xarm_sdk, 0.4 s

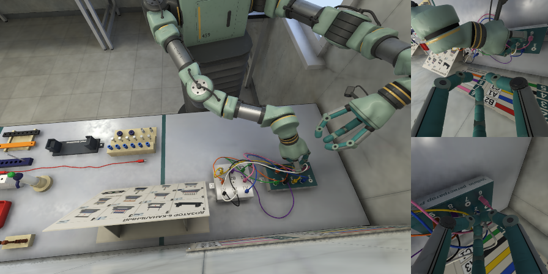R 689 161 100, 48 37 -79, 63 48 61, 2, tips 0 -5 141, 11 2 143, -11 3 143. L 678 141 319, 11 -60 -79, -14 78 -61, 27, tips 0 21 146, 19 -11 147, -19 -11 146. Base. Camera 802 -242 777, -44 12 -89, 28 96 0
right.set_servo_cartesian([689.2, 161.1, 100.4, 142.3, 0.0, 127.6])
right.set_gripper_position(15)
right.move_thumb(0.0, -5.3, 140.8)
right.move_index(11.0, 2.5, 143.3)
right.move_middle(-10.8, 2.6, 143.4)
left.set_servo_cartesian([678.5, 141.4, 319.1, -142.3, 0.1, -170.1])
left.set_gripper_position(164)
left.move_thumb(0.0, 21.4, 146.2)
left.move_index(19.0, -11.2, 146.6)
left.move_middle(-18.8, -10.7, 146.5)
base.move(0.0, 0.0, 0.0)

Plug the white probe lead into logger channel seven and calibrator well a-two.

right.set_servo_cartesian([689.4, 160.7, 86.9, 142.1, 0.1, 127.6])
right.set_gripper_position(50)
right.move_thumb(0.0, 5.5, 133.7)
right.move_index(-13.2, -7.7, 126.9)
right.move_middle(13.3, -7.4, 127.0)
left.set_servo_cartesian([678.5, 141.2, 319.1, -142.3, 0.1, -170.1])
left.set_gripper_position(165)
left.move_thumb(0.0, 21.9, 146.2)
left.move_index(19.4, -11.5, 146.7)
left.move_middle(-19.5, -11.0, 146.3)
base.move(0.1, 0.0, 0.0)
